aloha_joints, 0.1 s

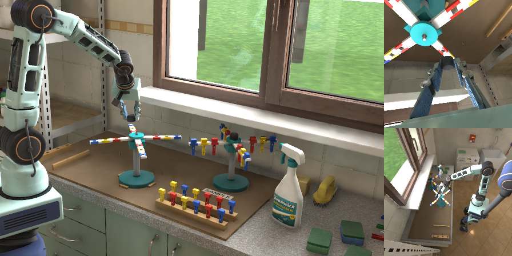R joints -2 5 7 120 40 34 -69, 501 185 1162, 37 44 -82, -75 66 1, 33. Torso joints 431. Base. Camera -347 -1251 1695, 59 74 -33, 79 -61 4
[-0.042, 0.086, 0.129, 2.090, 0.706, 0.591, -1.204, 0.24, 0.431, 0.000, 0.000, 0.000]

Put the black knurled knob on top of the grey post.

[0.032, 0.051, 0.082, 2.124, 0.738, 0.665, -1.326, 0.00, 0.431, 0.000, 0.000, 0.000]
